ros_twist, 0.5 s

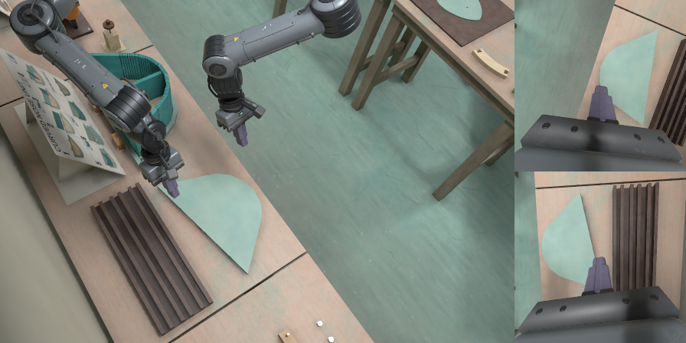R 610 -104 212, 29 24 -93, 64 -77 0, 0. L 455 85 212, 29 24 -93, 63 -77 0, 0. Base. Camera 1145 -35 1295, -47 13 -87, 7 99 10

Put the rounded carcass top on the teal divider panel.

right_twist: {linear: {x: 0.000, y: 0.000, z: 0.000}, angular: {x: 0.00, y: 0.00, z: 0.00}}
right_gripper: {position: 0.000}
left_twist: {linear: {x: 0.000, y: 0.000, z: 0.000}, angular: {x: 0.00, y: 0.00, z: 0.00}}
left_gripper: {position: 0.000}
cmd_vel: {linear: {x: 0.070, y: 0.036}, angular: {z: 0.108}}
